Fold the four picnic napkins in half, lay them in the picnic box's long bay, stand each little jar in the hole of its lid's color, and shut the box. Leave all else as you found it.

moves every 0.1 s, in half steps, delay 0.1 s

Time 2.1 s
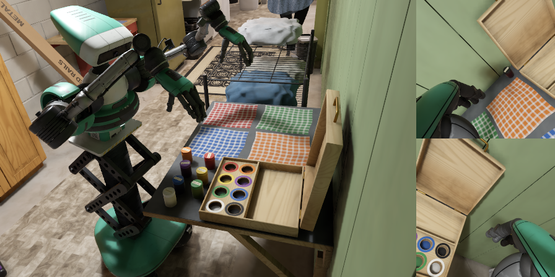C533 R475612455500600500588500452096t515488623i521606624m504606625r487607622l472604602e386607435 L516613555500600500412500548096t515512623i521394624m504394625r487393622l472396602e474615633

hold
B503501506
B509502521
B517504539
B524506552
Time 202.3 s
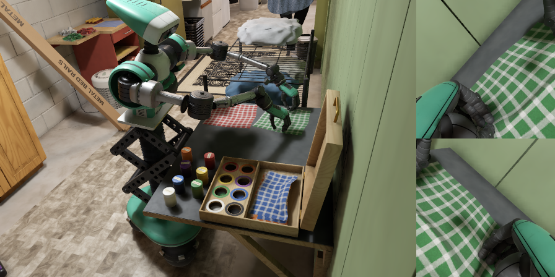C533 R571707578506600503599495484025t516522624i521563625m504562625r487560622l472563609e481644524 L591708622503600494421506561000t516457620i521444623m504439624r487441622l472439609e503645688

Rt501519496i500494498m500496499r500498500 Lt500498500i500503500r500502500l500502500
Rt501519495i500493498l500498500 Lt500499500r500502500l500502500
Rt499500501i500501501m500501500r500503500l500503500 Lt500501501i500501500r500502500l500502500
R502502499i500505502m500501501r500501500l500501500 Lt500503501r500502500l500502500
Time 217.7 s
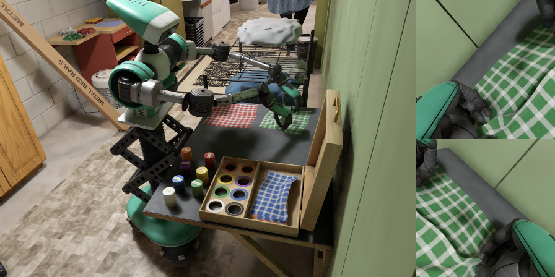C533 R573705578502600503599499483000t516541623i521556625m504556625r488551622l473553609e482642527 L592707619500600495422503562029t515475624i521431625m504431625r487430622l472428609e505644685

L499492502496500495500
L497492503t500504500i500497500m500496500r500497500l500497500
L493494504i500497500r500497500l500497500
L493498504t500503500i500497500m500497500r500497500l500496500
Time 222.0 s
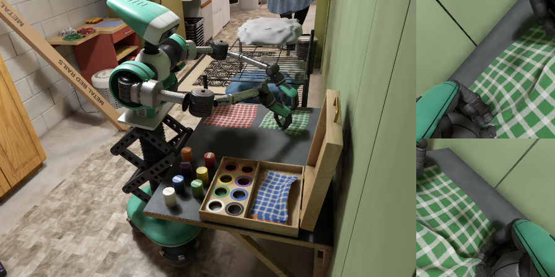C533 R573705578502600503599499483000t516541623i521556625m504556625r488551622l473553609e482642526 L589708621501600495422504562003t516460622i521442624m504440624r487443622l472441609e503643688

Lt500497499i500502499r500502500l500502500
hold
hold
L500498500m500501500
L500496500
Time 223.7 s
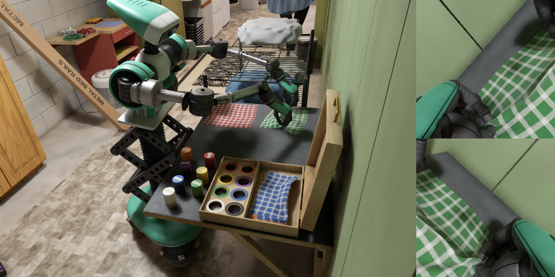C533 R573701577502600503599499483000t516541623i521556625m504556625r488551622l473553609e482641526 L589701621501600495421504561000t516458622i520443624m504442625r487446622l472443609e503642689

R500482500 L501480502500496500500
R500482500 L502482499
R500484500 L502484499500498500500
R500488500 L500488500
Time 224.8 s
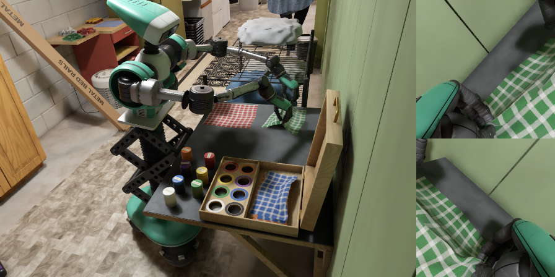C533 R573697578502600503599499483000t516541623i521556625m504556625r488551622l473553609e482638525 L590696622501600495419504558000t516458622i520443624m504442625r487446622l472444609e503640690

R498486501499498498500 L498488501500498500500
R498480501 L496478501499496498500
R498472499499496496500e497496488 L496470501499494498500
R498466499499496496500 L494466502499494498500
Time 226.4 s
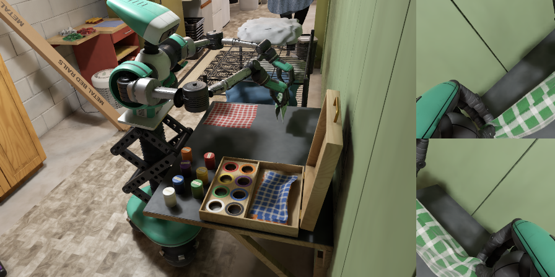C533 R568672574514599502599486491000t516541623i521556625m504556625r488551622l473553609e478628512 L583671619511599491413514547000t516458622i520443624m504442625r487446622l472444609e498632698

R469476473500500494500 L468474476496498495500
R466482468500500494500 L464480469496500495500
R462486463499502496500 L460486464498500494500
R459488460499502496500 L459490460499500496500
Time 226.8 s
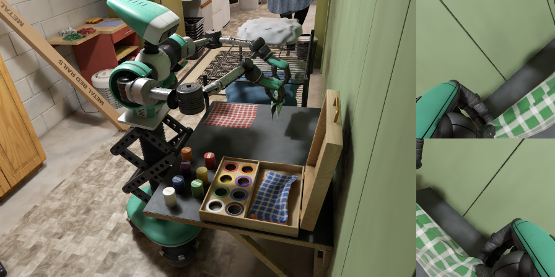C533 R562666568520598501598480490000t516541623i521556625m504556625r488551622l473553609e474626504 L576666614515598488413519546000t516458622i520443624m504442625r487446622l472444609e496631700

R459490460499500496500 L459490458497500497500
R457492460499500496500 L459490458497500497500
R457492460501502496500 L457492458496498495500e507494494
R457492458501502496500 L457492458
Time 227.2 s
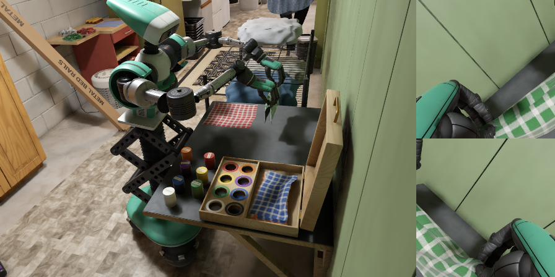C533 R554664560523597500597477489000t516541623i521556625m504556625r488551622l473553609e466626494 L568664606518597487414523545000t516458622i520443624m504442625r487446622l472444609e497631699

R459492460499500496500 L460492462499500496500
R465492464499500496500 L465492464499500496500
R474494474499500496500 L471496473499500496500
R480496483 L480496483
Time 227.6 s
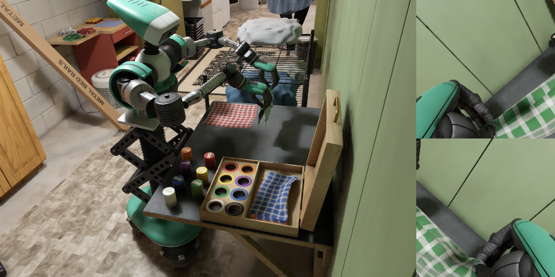C533 R546662551527596500596473488000t516541623i521556625m504556625r488551622l473553609e457626485 L560662597522596485414526544000t516458622i520443624m504442625r487446622l472444609e499631697

R489498491 L491498490
hold
hold
hold
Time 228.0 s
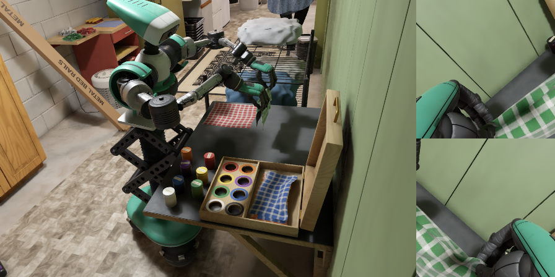C533 R543662549528596500595472489000t516541623i521556625m504556625r488551622l473553609e454626483 L557662595523596485414527544000t516458622i520443624m504442625r487446622l472444609e500631695

hold
hold
hold
hold
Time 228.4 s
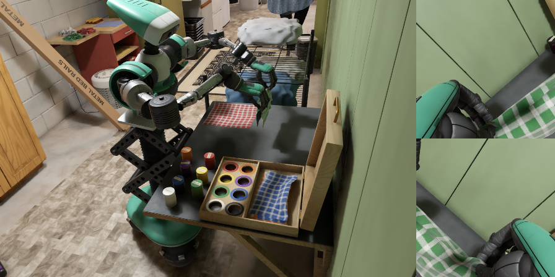C533 R543662549528596500595472489000t516541623i521556625m504556625r488551622l473553609e454626483 L557662595523596485414527544000t516458622i520443624m504442625r487446622l472444609e500631695

hold
hold
B500493500
B500482500
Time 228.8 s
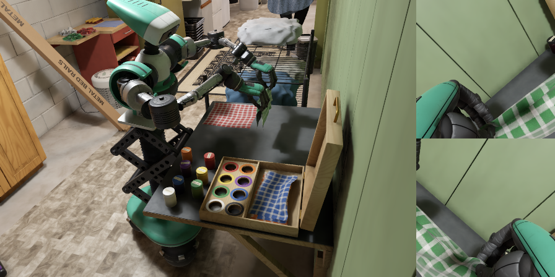C533 R543662549528596500595472489000t516541623i521556625m504556625r488551622l473553609e454626483 L557662595523596485414527544000t516458622i520443624m504442625r487446622l472444609e500631695

L496498495 B500469500
B500459500
B500450500
B500444500
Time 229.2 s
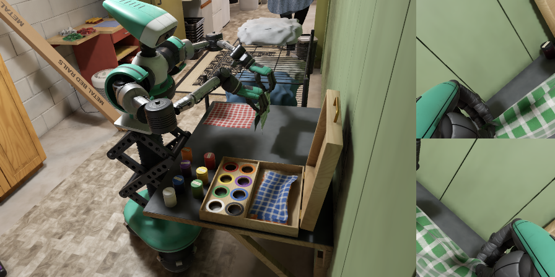C533 R540662538528596500595472489000t516541623i521556625m504556625r488551622l473553609e451626472 L554662584523596485414527544000t516458622i520443624m504442625r487446622l472444609e497631684

B500441500
B499442500
B499444500
B500450500
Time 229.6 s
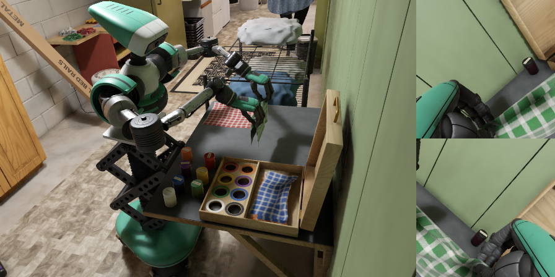C533 R533662514528596500595472489000t516541623i521556625m504556625r488551622l473553609e444626449 L547662560523596485414527544000t516458622i520443624m504442625r487446622l472444609e490631661

B500458500
B500468499
B500480500
L502500506498500499500
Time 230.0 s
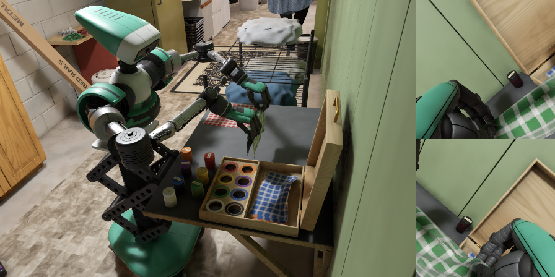C533 R528662496528596500595472488000t516541623i521556625m504556625r488551622l473553609e439626431 L542662542523596485414527544000t516458622i520443624m504442625r487446622l472444609e485631644

L502500508
hold
hold
hold
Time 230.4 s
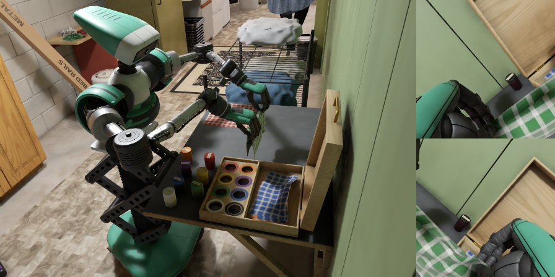C533 R528662496528596500595472489000t516541623i521556625m504556625r488551622l473553609e438626430 L542662542523596484415528544000t516458622i520443624m504442625r487446622l472444609e484631642

hold
hold
hold
hold
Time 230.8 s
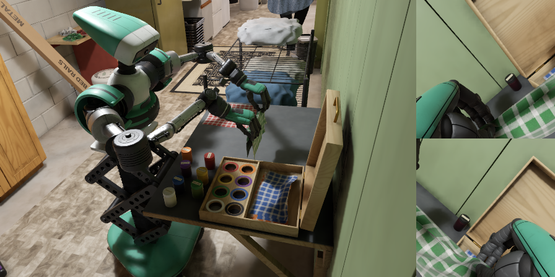C533 R528662495528596500595472489000t516541623i521556625m504556625r488551622l473553609e438626430 L541662541523596484415528544000t516458622i520443624m504442625r487446622l472444609e484631642

hold
R496500493 L496498493
R494500487 L494500487
R489500478 L491500478
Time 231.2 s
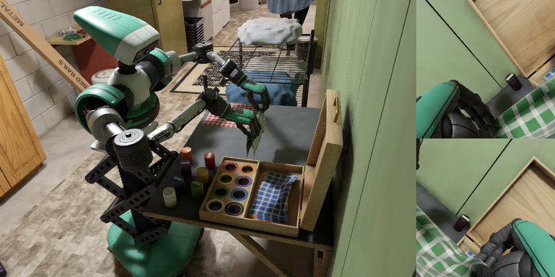C533 R527662495528596500595472489000t516541623i521556625m504556625r488551622l473553609e438626429 L541662541523596484415528544000t516458622i520443624m504442625r487446622l472444609e484631642

R486500467 L487500468
R481500457 L481500456
R480500452 L479500450
R479500450 L479500448
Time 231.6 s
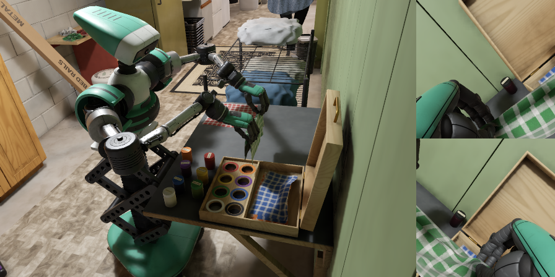C533 R525662488528596500595472489000t516541623i521556625m504556625r488551622l473553609e432627426 L539662535523596484415528544000t516458622i520443624m504442625r487446622l472444609e488632637

R479500450 L479500450
R479500450 L479500450499500498500e523496456
R479500450499500498500 L479500450
R479500450 L479500450
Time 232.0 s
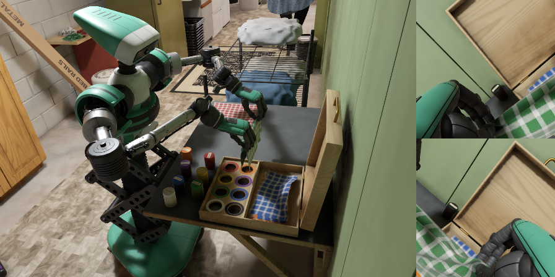C533 R521662478528596500595472489000t516541623i521556625m504556625r488551622l473553609e421628421 L534662524524596484415528544000t516458622i520443624m504442625r487446622l472444609e493632628

R479498450 L479500448
R479498450500502500500 L479500448
R479500450 L479500450
R479500450 L479500450e513496450
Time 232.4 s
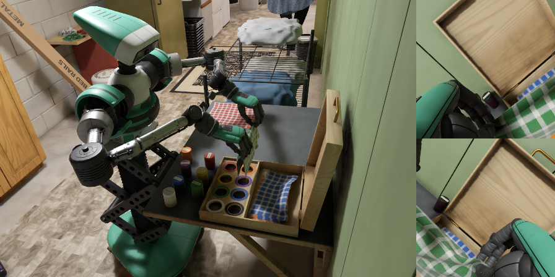C533 R516662467529596500595471488000t516541623i521556625m504556625r488551622l473553609e411628418 L530662513524596484415529544000t516458622i520443624m504442625r487446622l472444609e497632618

R477500450 L479500450e511494451
R479500450 L479498450e508496450
R479502450 L480500452e506500450
R481500456 L481500456e505500453
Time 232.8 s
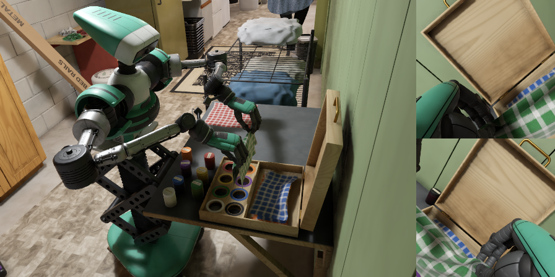C533 R512662456529596499595471488000t516541623i521556625m504556625r488551622l473553609e400628417 L526663502524596484415529544000t516458622i520443624m504442625r487446622l472444609e500632607

R485500463501500498500 L483500461499500498500e503500460
R490498474 L488500472e501500475
R493500483500500500500 L493500481
R496500493
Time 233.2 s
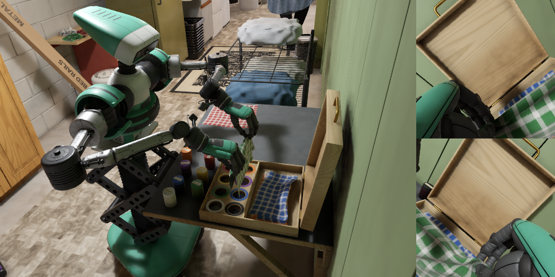C533 R509663448530595500595470488000t516541623i521556625m504556625r488551622l473553609e393628417 L523663494524596484415529544000t516458622i520443624m504442625r487446622l472444609e500632599

hold
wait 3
R498500501
L499498498
hold
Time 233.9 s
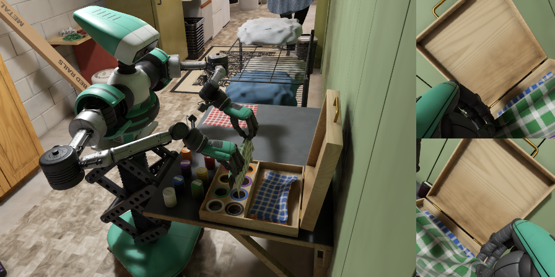C533 R508663447529596500595471488000t516541623i521556625m504556625r488551622l473553609e392628417 L522663493525596484415529544000t516458622i520443624m504442625r487446622l472444609e500632597

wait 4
R500500500
R502504499 L500504500
R502512499 L502512499
R504522499 L504524499
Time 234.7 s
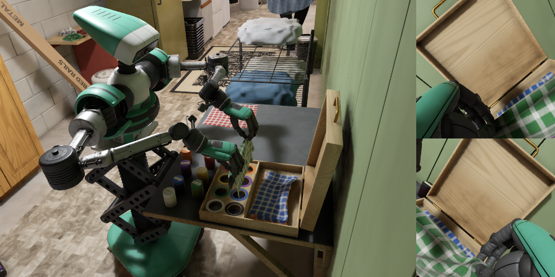C533 R508663447529596500595471488000t516541623i521556625m504556625r488551622l473553609e392628417 L522663493525596484415529544000t516458622i520443624m504442625r487446622l472444609e500632597

R506530498 L504532499
R506536498 L506538498
R508538498 L508538498
R512536497 L512536497
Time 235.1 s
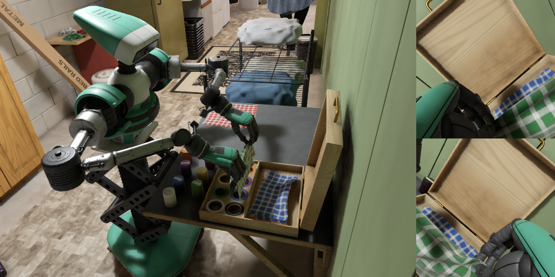C533 R509669447529596500595471488000t516541623i521556625m504556625r488551622l473553609e393629417 L523669492525596484415529544000t516458622i520443624m504442625r487446622l472444609e500635597

R515532496 L515532496e500508500
R521526494 L521528494
R523524493 L525524493
R525522493 L525522493
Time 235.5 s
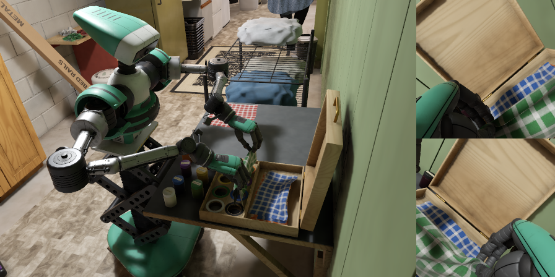C533 R513676446529596500595471488000t516541623i521556625m504556625r488551622l473553609e396631417 L527676491525596484415529543000t516458622i520443624m504442625r487446622l472444609e500637597

R525522493 L526522495
R525522493 L525520493
R525520493 L525520493
R525518493 L523518493
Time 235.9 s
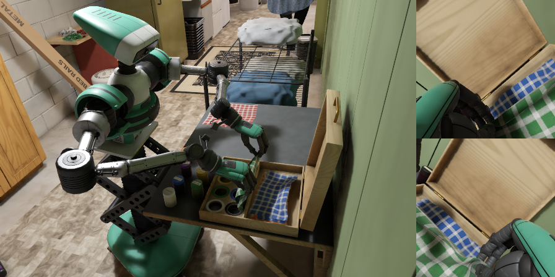C533 R518681444529596500595471488000t516541623i521556625m504556625r488551622l473553609e401633417 L532681490524596484415529543000t516458622i520443624m504442625r487446622l472444609e500640595

R525518493e523500502 L524518495
R523518493 L523518493
R522516491 L523518493
R523518493 L523518493e497500490
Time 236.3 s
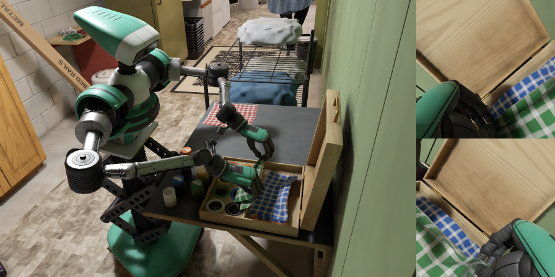C533 R523685443529596500595471488000t516541623i521556625m504556625r488551622l473553609e406633417 L537685488524596484415529543000t516458622i520443624m504442625r487446622l472444609e500642593

R523518493500500500500 L524518495
R521518494 L522518496501500502500
R521518494501500502500 L519520494
R521516494 L521516494
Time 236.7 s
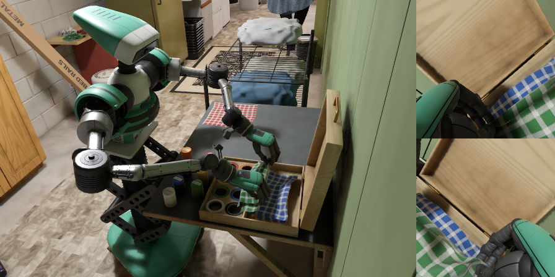C533 R528689441529596500595471488000t516541623i521556625m504556625r488551622l473553609e411634418 L542689487524596484415528544000t516458622i520443624m504442625r487446622l472444609e499643591

R521516494 L523516493
R521516494 L521516494500500500500
R521516494501500502500 L521514494501500502500
R521514492 L522514496
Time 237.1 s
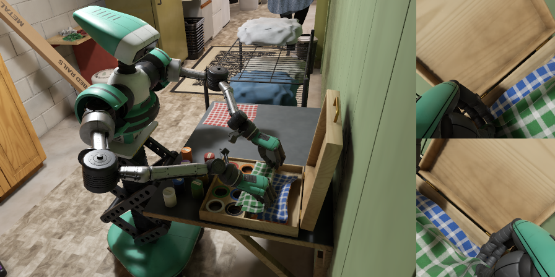C533 R533693440528596500595472488000t516541623i521556625m504556625r488551622l473553609e416635420 L547693485523596484414528544000t516458622i520443624m504442625r487446622l472444609e498644588

R523512493 L523512493
R521514494498500501500 L521512494500500500500
R519512494 L519510494
R515508496 L513508496
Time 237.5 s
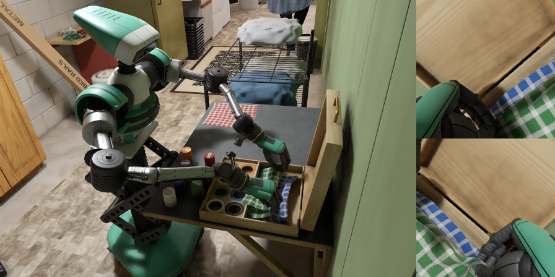C533 R538696439527596500596473488000t516541623i521556625m504556625r488551622l473553609e421637421 L552696484522596485414526544000t516458622i520443624m504442625r487446622l472444609e498645585

R510504497 L510506497500500500500
hold
R500500500
hold
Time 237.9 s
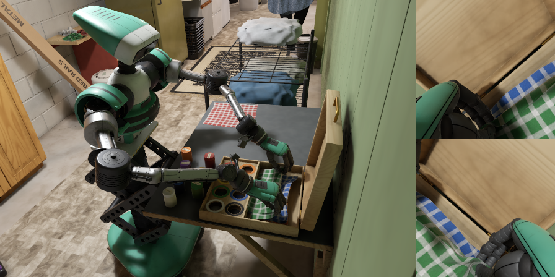C533 R540698438527596500596474488000t516541623i521556625m504556625r488551622l473553609e423637422 L554698484522596485414526544000t516458622i520443624m504442625r487446622l472444609e497646584

R500498500501500502500
hold
hold
R502502499 L502500499
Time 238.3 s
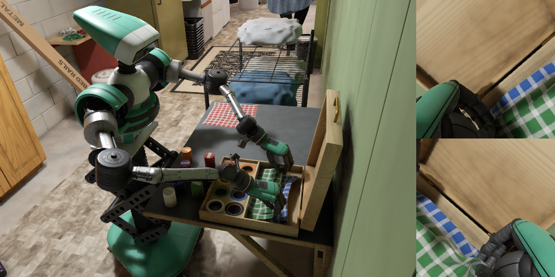C533 R540698438526597500596474488000t516541623i521556625m504556625r488551622l473553609e423637422 L554698484522596485414526544000t516458622i520443624m504442625r487446622l472444609e497646584

R506502498 L506502498
R510504497 L508504498
R513506496 L512506497
R515508496 L512506497
